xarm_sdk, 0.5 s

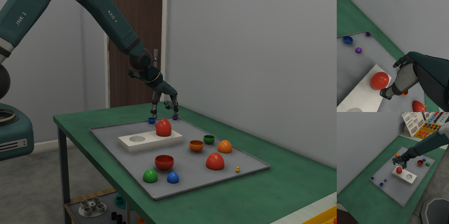R 613 -68 112, 0 0 -100, 99 -15 0, 52, tips 15 3 124, 15 95 126, 6 43 74. Base. Camera -111 -878 440, 65 71 -28, 75 -67 3
arm.set_servo_cartesian([612.9, -68.2, 112.5, 179.9, 0.1, 81.5])
arm.set_gripper_position(457)
arm.move_thumb(14.8, 2.6, 123.6)
arm.move_index(14.8, 94.9, 125.6)
arm.move_middle(6.3, 43.5, 74.1)
base.move(0.0, 0.0, 0.0)

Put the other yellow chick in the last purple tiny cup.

arm.set_servo_cartesian([616.7, -168.3, 122.3, 179.9, 0.1, 71.8])
arm.set_gripper_position(182)
arm.move_thumb(16.9, 24.2, 106.6)
arm.move_index(16.6, 72.4, 107.8)
arm.move_middle(6.1, 43.1, 73.9)
